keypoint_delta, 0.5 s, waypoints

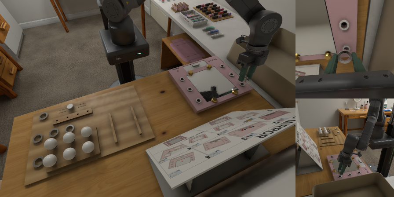R 437 474 458, 10 96 -25, 93 0 37, 36. Base. Camera 553, -2 81 59, 100 3 0

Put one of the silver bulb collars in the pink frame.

R506505502536501513468501486 B500500500
